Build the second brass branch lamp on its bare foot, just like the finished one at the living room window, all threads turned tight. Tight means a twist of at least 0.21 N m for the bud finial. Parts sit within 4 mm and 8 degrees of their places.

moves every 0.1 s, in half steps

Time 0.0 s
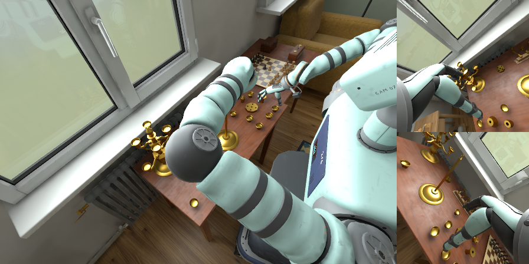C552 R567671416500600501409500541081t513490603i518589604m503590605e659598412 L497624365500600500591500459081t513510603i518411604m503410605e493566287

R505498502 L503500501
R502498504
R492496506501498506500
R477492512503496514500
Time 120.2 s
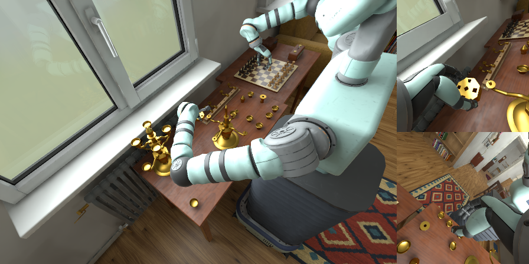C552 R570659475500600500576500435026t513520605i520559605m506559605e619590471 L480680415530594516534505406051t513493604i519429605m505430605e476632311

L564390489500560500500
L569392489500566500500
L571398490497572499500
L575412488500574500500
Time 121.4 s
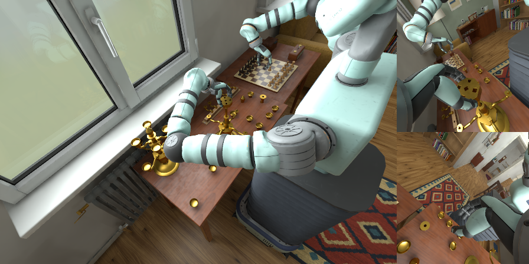C552 R570659475500600500576500435026t513520605i520559605m506559605e619590471 L513652406528595484438505422051t513493604i519429605m505430605e474620325

L505498502
hold
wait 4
L505498497
hold
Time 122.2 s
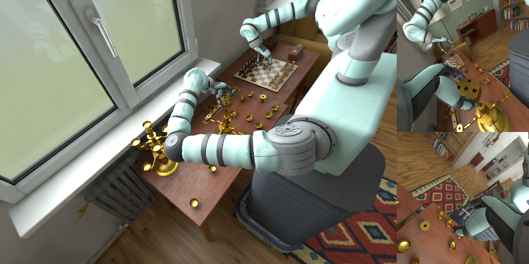C552 R570659475500600500576500435026t513520605i520559605m506559605e619590471 L513652406528595484438505422051t513493604i519429605m505430605e474620325

hold
hold
L506508499497500499500
L507518501496502500500
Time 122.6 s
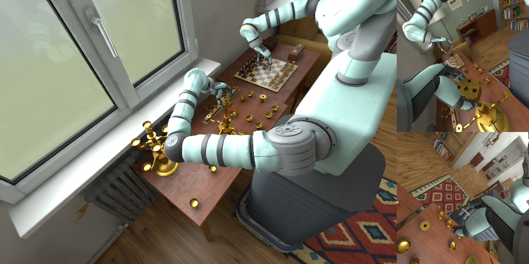C552 R570659475500600500576500435026t513520605i520559605m506559605e619590471 L513653406528594483438505422051t513493604i519429605m505430605e474620325

L507520501
L506520499
L504522498
L504522498
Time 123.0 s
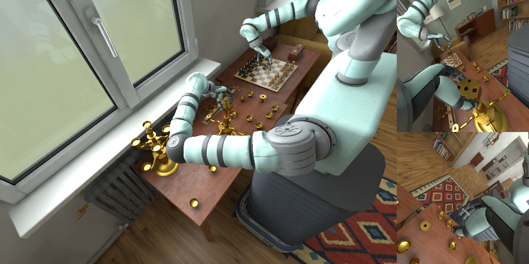C552 R570659475500600500576500435026t513520605i520559605m506559605e619590471 L514658406528594482437504422051t513493604i519429605m505430605e475623325

L504518500
L504514500
L504508500
hold
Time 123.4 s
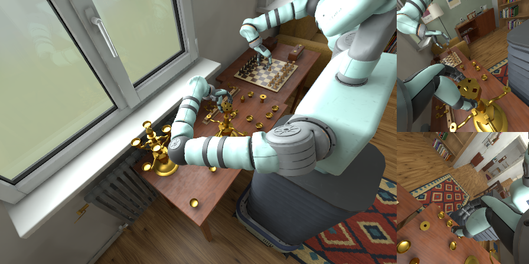C552 R570659475500600500576500435026t513520605i520559605m506559605e619590471 L514662406528594482437504422051t513493604i519429605m505430605e476625325

hold
hold
L504498498
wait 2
L504514500500498500500
L504532500500496500500
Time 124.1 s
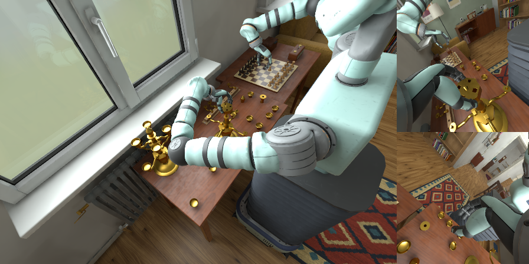C552 R570659475500600500576500435026t513520605i520559605m506559605e619590471 L514663406528594482437504422051t513493604i519429605m505430605e476626325

L504542498501496502500
L504546498501496502500
L504538498
L504526500500498500500
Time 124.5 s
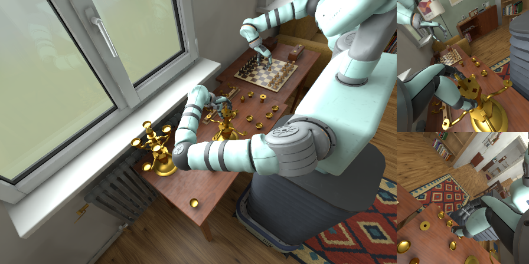C552 R570659475500600500576500435026t513520605i520559605m506559605e619590471 L514673406529594483439504421051t513493604i519429605m505429605e478632324

L504512500
L504502498498498501500
hold
hold
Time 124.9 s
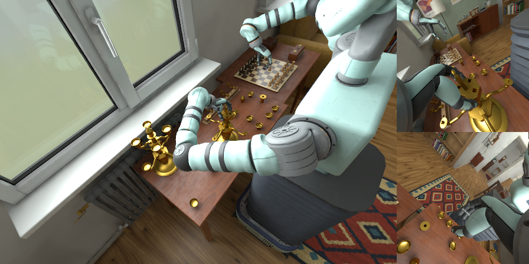C552 R570659475500600500576500435026t513520605i520559605m506559605e619590471 L514675406529594483440504420051t513493604i519429605m505429605e478633323

hold
L504500500t500491500i500504500m500505499
Lt499500500i500501500m500501500
Lt500501500i500499500m500499500
Lt500501500i500498500m500498500
Lt500501500i500497500m500497500
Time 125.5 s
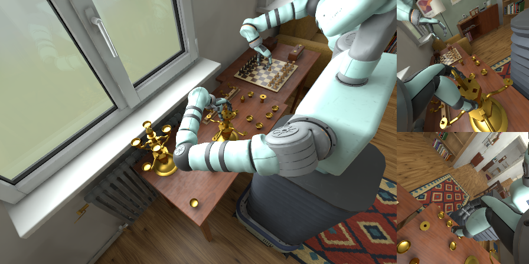C552 R570659475500600500576500435026t513520605i520559605m506559605e619590471 L514675406529594483440504420056t513496605i520427605m505427605e478633324

L504498498t500502500i500497500m500497500
Lt500508500i500492500m500492500
Lt500506500
hold
hold
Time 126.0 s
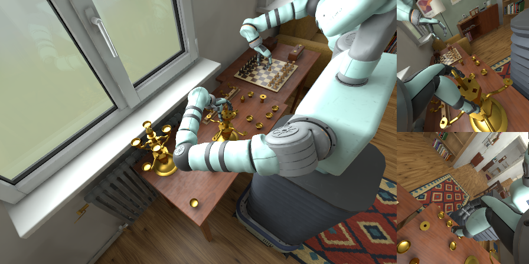C552 R570659475500600500576500435026t513520605i520559605m506559605e619590471 L514675406529594483440504420069t512502605i520420605m506420606e478633323

L501488502
L494468505
L490458507
L492460506
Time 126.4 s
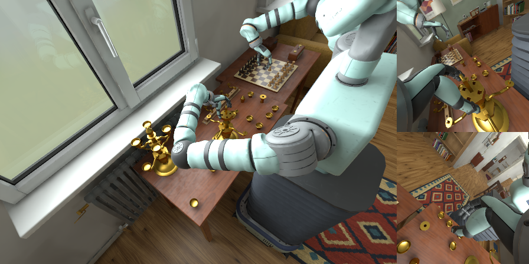C552 R570659475500600500576500435026t513520605i520559605m506559605e619590471 L512669407529594483440504420070t512502605i520420605m505420605e477629325

L496472505
L501486502
L503496501
hold
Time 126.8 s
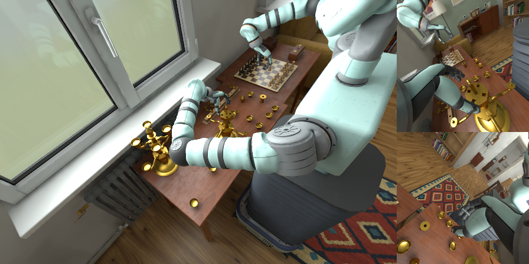C552 R570659475500600500576500435026t513520605i520559605m506559605e619590471 L511665408529594483440503420070t512502605i520420605m505420605e476627325

hold
hold
L485490497501490502500
L462480492502478504500
L441470477502464508500
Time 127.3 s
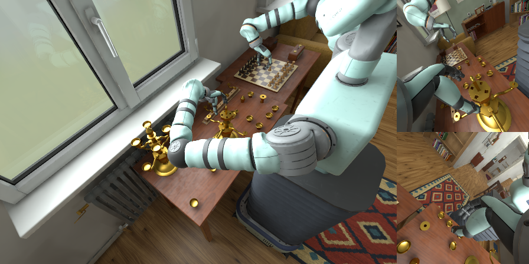C552 R570659476500600500576500435026t513520605i520559605m506559605e619590471 L506663408529595486447503415070t512502605i520420605m505420605e475626322

L423462456504452512500
L420460433504448512500
L427464416501448511500
L434468408499450512500
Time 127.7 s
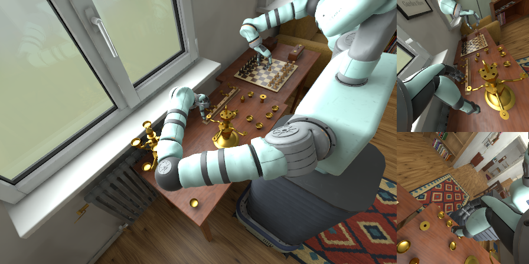C552 R570659475500600500576500435026t513520605i520559605m506559605e619590471 L489655395524597498482503402070t512502605i520420605m505420605e471616299

L439472403499452512500
L442472400498454510500
L443474399496458509500
L445476398496460509500
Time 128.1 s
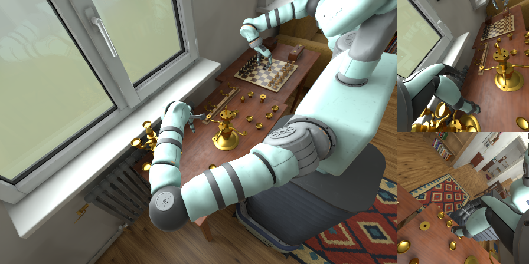C552 R570659475500600500576500435026t513520605i520559605m506559605e619590471 L474649373516599505517502401070t512502605i520420605m505420605e477603273

L445476398496460509500
L442476397495460507500
L441476398495462507500
L442476400493462508500
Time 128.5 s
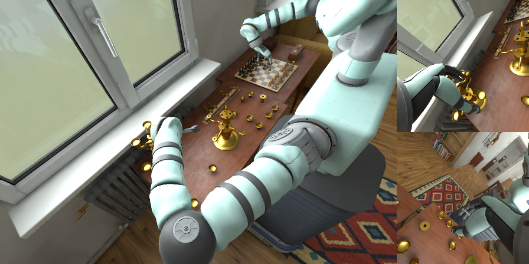C552 R570659475500600500576500435026t513520605i520559605m506558605e619590471 L461644351508600506545501411070t512502605i520420605m505420605e490586257

L440476401492464506500
L435476405494466505500
L434476410494468505500
L443480424494474505500
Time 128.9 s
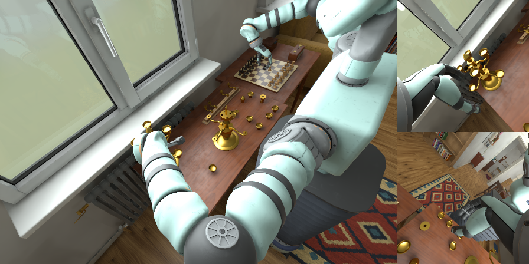C552 R570659475500600500576500435026t513520605i520559605m506559605e619590471 L446639330503600503567500426070t512502605i520420605m505420605e502572252

L454482441496478505500
L465486457496484502500
L477492473496490502500
L491496487
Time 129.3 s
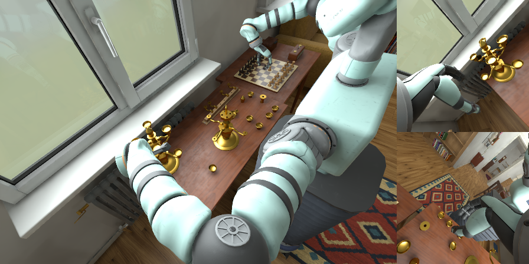C552 R570659475500600500576500435026t513520605i520559605m506559605e619590471 L436636320501600501576499435070t512502605i520420605m505420605e504570251

hold
hold
hold
R504506500 L506502499
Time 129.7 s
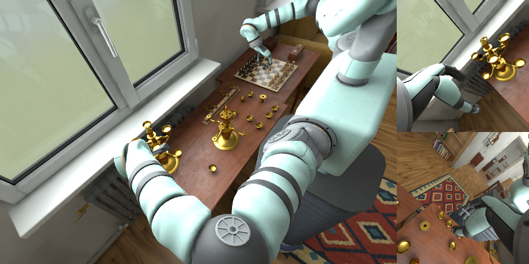C552 R570659475500600500576500435026t513520605i520559605m506559605e619590471 L436636320501600500576500435070t512502605i520420605m505420605e504570251

R504516500e471522501 L504514500e474536507
R504530498499500498500e471538504 L504530500e474548511
R502544499e471550506 L503544501e476554515
R503554501e472554507 L503550501e474554516
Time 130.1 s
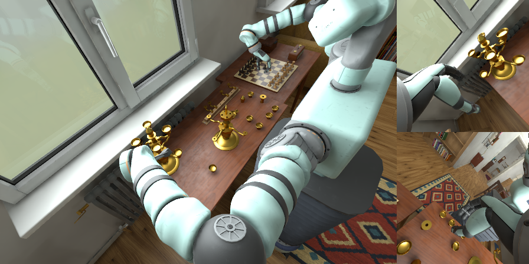C552 R570667476501600500576499435026t513520605i520559605m506559605e618596472 L436645320501600500576499435070t512502605i520420605m505420605e504574253

R504550500e475550508 L504546498499500498500e476550515
R504540498e477546507 L505538497e478548514
R505538497498500501500e477548507 L505536497e480550513
R506540499e478550509 L506538499e480550513
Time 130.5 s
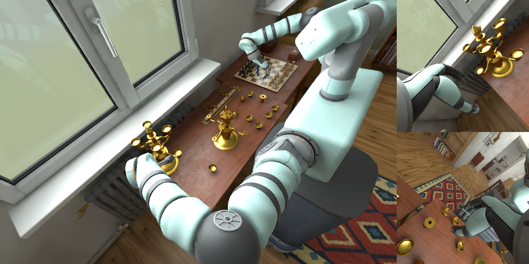C552 R570677475501600499576499435026t513520605i520559605m506559605e618606473 L436654320502600500576499435070t512502605i520420605m505420605e504580255

R504542500e478550509 L504540500e480550513
R502542499e478550509 L504540500e480550513
R502540499e479550511 L505538497e481548512
R504536500e480550510 L504534495e483546511
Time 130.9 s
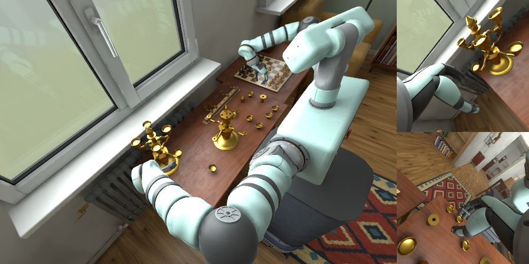C552 R570686476501600499576499435026t513520605i520559605m506559605e619616475 L436663320502600500576499435070t512502605i520420605m505420605e504586258

R506530499e483546511 L505528497e485546510
R505520497501500502500e485538510 L507516496501500502500e488542508
R505506497e485522506
hold
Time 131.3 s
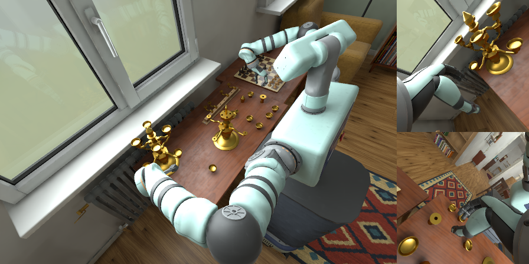C552 R570689476500600500576500435026t513520605i520559605m506558605e621623477 L436666320501600500576500435070t512502605i520420605m505420605e507591260

hold
hold
hold
R488510504500516500500
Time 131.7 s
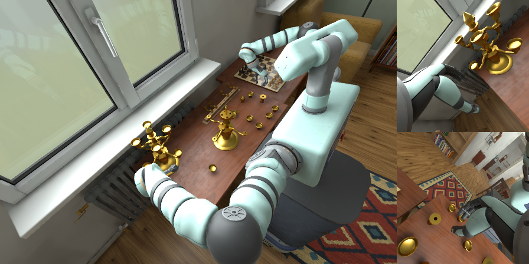C552 R570689475500600500575500434026t513520605i520559605m506559605e620622477 L436666320501600500576499435070t512502605i520420605m505420605e507591260

R472516507502536499500
R457524513502554499500
R443530516500570500500
R436534520500578500500
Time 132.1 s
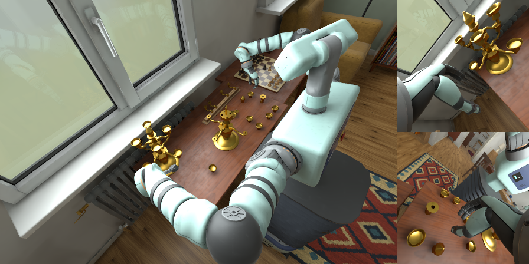C552 R558694479502600500539499408026t513520605i520559605m506559605e615629478 L436666320501600500576499435070t512502605i520420605m505420605e507591260

R432534521502580499500
R430536522503580501500
R429536523503580501500
R425538525503580501500
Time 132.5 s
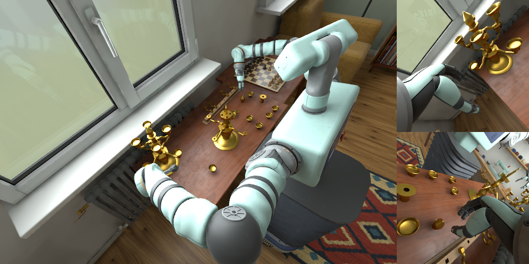C552 R542702484504600500480501402026t513520605i520559605m506559605e609640478 L436666320501600500576499435070t512502605i520420605m505420605e507591260

R423542526500580500500
R430542525500574500500
R439538520503562501500
R455528514504546503500
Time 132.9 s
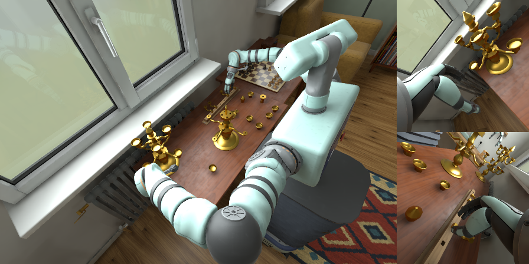C552 R527710490505600498435501424026t513520605i520559605m506559605e603649476 L436666320501600500576499435070t512502605i520420605m505420605e507591260

R472518507501530502500
R488508504501516502500
hold
hold
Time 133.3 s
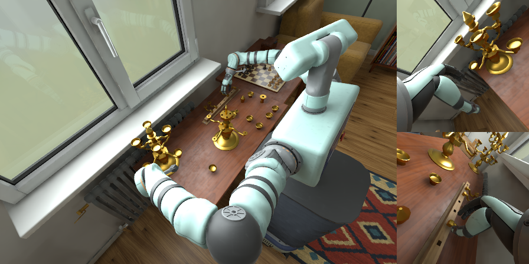C552 R524712491504600497428501431026t513520605i520559605m506559605e601651475 L436666320501600500576499435070t512502605i520420605m505420605e507591260

hold
R504502498
hold
hold
hold
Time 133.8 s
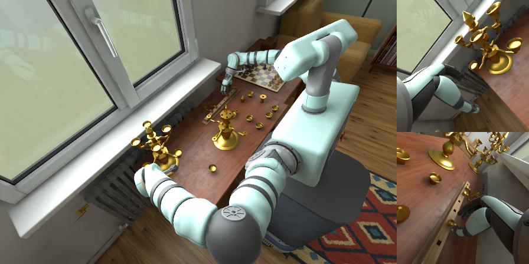C552 R523712491504600498428501431026t513520605i520559605m506559605e601651475 L436666320501600500576499435070t512502605i520420605m505420605e507591260

R506514495501500502500t499501500
R505528493
R506532495
R507526496
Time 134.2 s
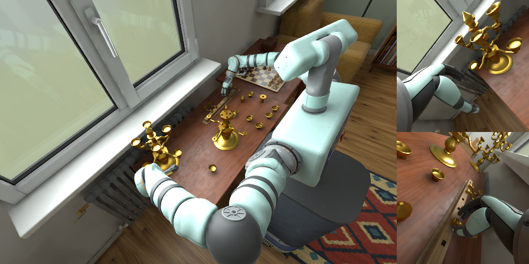C552 R524718490503600498428501431025t512521605i520559605m506559605e601654474 L436666320501600500576499435070t512502605i520420605m505420605e507591260

R506516495
hold
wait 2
Rt500506500i500496500m500495500
hold
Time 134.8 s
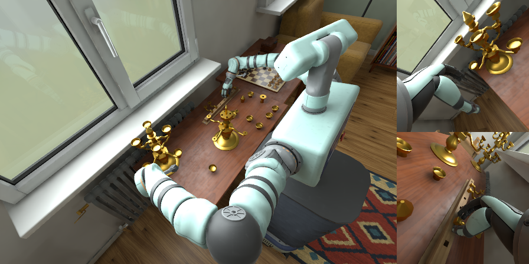C552 R524719490503600498428501431023t512522605i520558605m506558605e601655474 L436666320501600500576499435070t512502605i520420605m505420605e507591260

Ri500496500m500495500
Rt500505500i500496500m500495500
Rt500505500i500496500m500495500
Rt500500499i500496500m500495500
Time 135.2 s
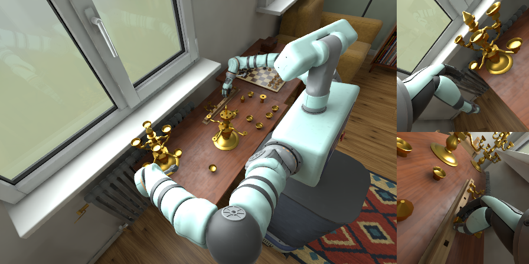C552 R524719490503600498428501431012t512527605i520552605m506551605e601655474 L436666320501600500576499435070t512502605i520420605m505420605e507591260

Rt500499499i500496500m500494500
Ri500495500m500499499
Ri500495500
hold
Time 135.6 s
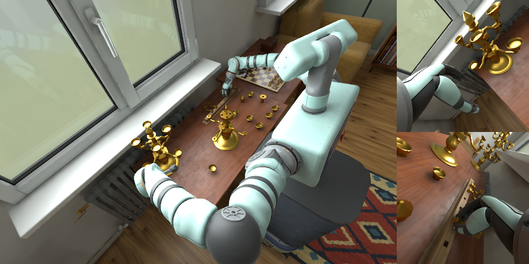C552 R524719490503600498428501431011t512525604i520548606m506549605e601655474 L436666320501600500576499435070t512502605i520420605m505420605e507591260

Rt501508498i499498498m499494498
Rt502516495i498494497m499491497
Rt502521493i498491496m499489496
Rt502519493
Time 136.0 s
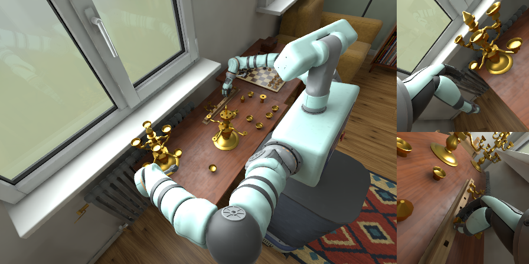C552 R524719490503600498428501431007t512528604i520548605m505547605e601655474 L436666320501600500576499435070t512502605i520420605m505420605e507591260

hold
Rm499490495
R504492498
R504480498
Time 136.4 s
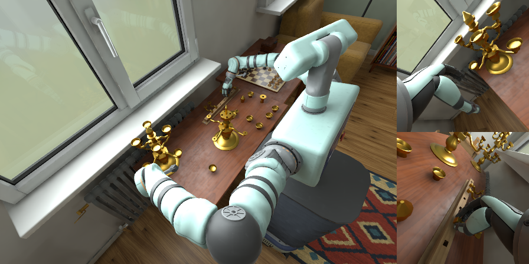C552 R524718490503600498428501431007t512528604i520548605m505547605e601655474 L436666320501600500576499435070t512502605i520420605m505420605e507591260

R504470498
R505470497
R505478497
hold
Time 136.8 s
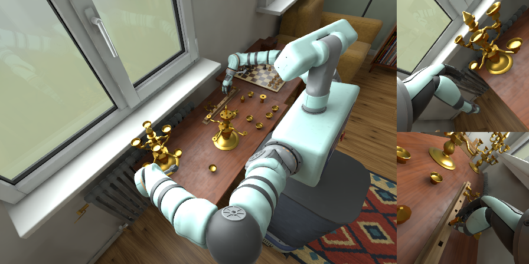C552 R524713490503600498428501431007t512528604i520548605m505547605e602652475 L436666320501600500576499435070t512502605i520420605m505420605e507591260

R504496498
hold
hold
R504488478501494502500
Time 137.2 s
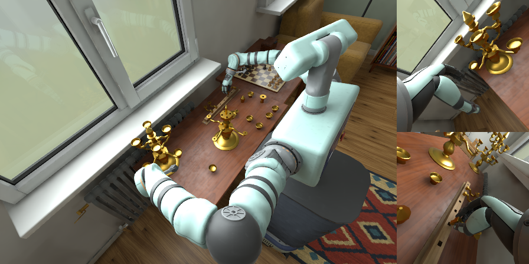C552 R524712490503600498428501431007t512528604i520548605m505547605e602652475 L436666320501600500576499435070t512502605i520420605m505420605e507591260

R501476459501488502500
R497462438501484502500
R492450419501480502500
R485442406501476502500
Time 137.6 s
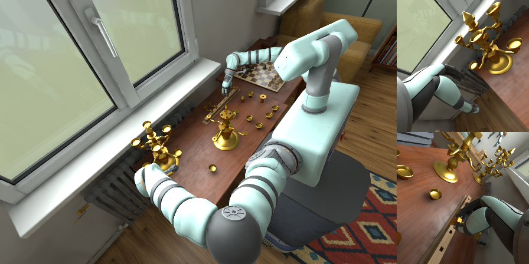C552 R521703475502600500438502421007t512528604i520548605m505547605e605648476 L436666320501600500576499435070t512502605i520420605m505420605e507591260

R481438402499476503500
R476438402499478503500
R474438401499480503500
R472438402499480503500
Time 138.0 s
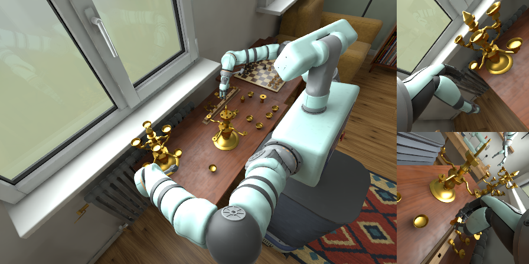C552 R515690454500600501452501412007t512528604i520548605m505547605e600643476 L436666320501600500576499435070t512502605i520420605m505420605e507591260

R471438405499480503500
R470438403498480501500m499489494
R470438403498480501500
R470440403499480503500
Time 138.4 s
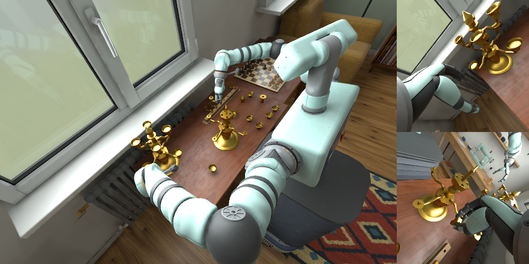C552 R508677433499600501466501406007t512528604i520548605m504547605e588637473 L436666320501600500576499435070t512502605i520420605m505420605e507591260

R473442404499478503500
R479446403499476503500
R486452404498472505500
R506468416498466505500
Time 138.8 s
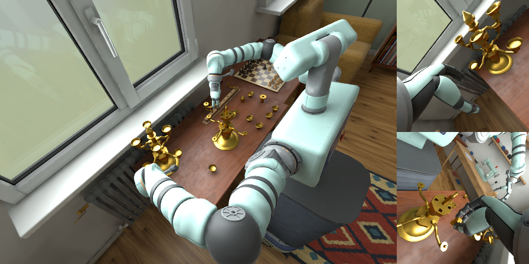C552 R503666412497600501486500401007t512528604i520548605m504547605e573632466 L436666320501600500576499435070t512502605i520420605m505420605e507591260

R525486435498466505500
R532498461499472503500
R530504484498480501500
R518506495498490501500
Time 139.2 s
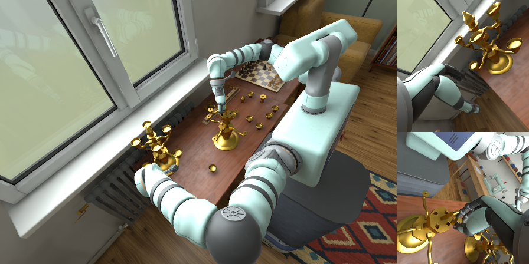C552 R508666404495600499504499400007t512528604i520548605m504547605e570631464 L436666320501600500576499435070t512502605i520420605m505420605e507591260

R509504500t501518493m501489494
hold
hold
hold
